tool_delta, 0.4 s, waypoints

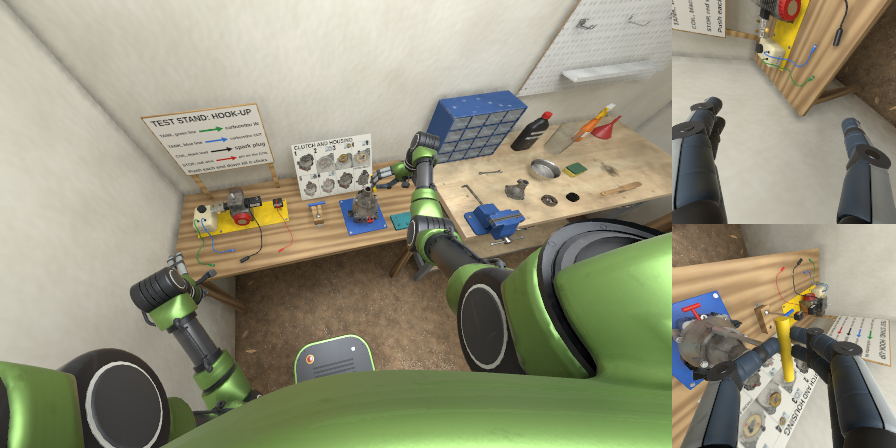R 161 690 615, -81 59 -6, -59 -81 -4, 9, tips 0 -12 145, 12 13 146, -12 14 147. L -458 686 234, -46 65 61, 39 76 -51, 126, tips 0 75 145, 12 -74 147, -12 -74 147. Base. Head -12 58. Camera 1833, 0 85 53, 100 0 0

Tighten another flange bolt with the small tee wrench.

R499507510500419558491t500527485i500478489m500477489 L500500499500500500500 B500500500
